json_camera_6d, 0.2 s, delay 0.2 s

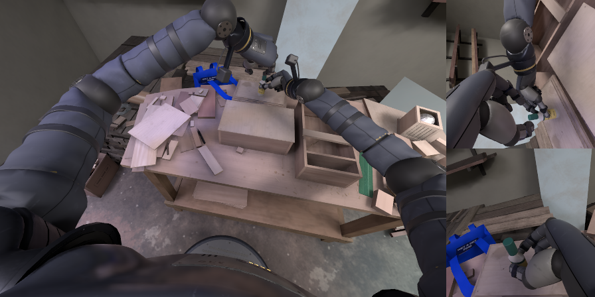R 160 -254 683, -69 -1 72, 48 -75 46, 4, tips 16 35 124, 16 62 125, 6 45 62, -10 43 56, -22 42 51. L 108 -236 531, 8 -2 100, -99 -11 8, 17, tips 15 -24 124, 15 -69 126, 6 -43 74, -10 -40 66, -22 -39 59. Camera 1316, 0 -57 -82
{"right": {"position": [0.160, -0.254, 0.683], "rotation": [-0.535, -0.666, -0.520, 0.485, -0.746, 0.456], "gripper": 0.004, "thumb": [0.016, 0.035, 0.124], "index": [0.016, 0.062, 0.125], "middle": [0.006, 0.045, 0.062], "ring": [-0.010, 0.043, 0.056], "little": [-0.022, 0.042, 0.051]}, "left": {"position": [0.108, -0.236, 0.531], "rotation": [-0.105, 0.994, 0.025, -0.991, -0.107, 0.076], "gripper": 0.017, "thumb": [0.015, -0.024, 0.124], "index": [0.015, -0.069, 0.126], "middle": [0.006, -0.043, 0.074], "ring": [-0.010, -0.040, 0.066], "little": [-0.022, -0.039, 0.059]}}

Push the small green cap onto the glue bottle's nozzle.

{"right": {"position": [0.161, -0.252, 0.687], "rotation": [-0.536, -0.669, -0.515, 0.485, -0.743, 0.460], "gripper": 0.000, "thumb": [0.016, 0.053, 0.117], "index": [0.019, 0.044, 0.118], "middle": [0.006, 0.045, 0.063], "ring": [-0.011, 0.043, 0.055], "little": [-0.022, 0.042, 0.051]}, "left": {"position": [0.101, -0.224, 0.510], "rotation": [-0.107, 0.994, 0.018, -0.991, -0.108, 0.074], "gripper": 0.017, "thumb": [0.015, -0.024, 0.124], "index": [0.015, -0.069, 0.126], "middle": [0.006, -0.044, 0.074], "ring": [-0.010, -0.041, 0.065], "little": [-0.021, -0.039, 0.059]}}
